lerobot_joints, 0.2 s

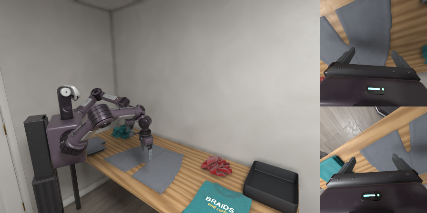R joints -30 139 37 105 -73 38 139, 469 -278 242, 0 0 -100, 0 100 0, 110. L joints 131 28 -121 99 -76 33 155, 491 144 219, 0 0 -100, 0 100 0, 110. Torso joints 668. Base. Camera 120 -1155 779, 44 86 -24, 89 -46 0
{"right_j1.pos": -30.2, "right_j2.pos": 139.0, "right_j3.pos": 37.1, "right_j4.pos": 105.1, "right_j5.pos": -73.2, "right_j6.pos": 37.9, "right_j7.pos": 139.4, "right_grip.pos": 100, "left_j1.pos": 131.0, "left_j2.pos": 28.3, "left_j3.pos": -120.9, "left_j4.pos": 98.7, "left_j5.pos": -75.7, "left_j6.pos": 33.5, "left_j7.pos": 154.8, "left_grip.pos": 100, "t1.pos": 668.1, "forward.pos": 0.0, "left.pos": 0.0, "turn_left.pos": 0.0}

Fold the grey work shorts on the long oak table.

{"right_j1.pos": -30.2, "right_j2.pos": 139.0, "right_j3.pos": 37.1, "right_j4.pos": 105.0, "right_j5.pos": -73.2, "right_j6.pos": 37.9, "right_j7.pos": 139.3, "right_grip.pos": 100, "left_j1.pos": 131.0, "left_j2.pos": 28.2, "left_j3.pos": -120.8, "left_j4.pos": 98.7, "left_j5.pos": -75.7, "left_j6.pos": 33.5, "left_j7.pos": 154.9, "left_grip.pos": 100, "t1.pos": 668.1, "forward.pos": -8.5, "left.pos": 47.5, "turn_left.pos": -2.1}
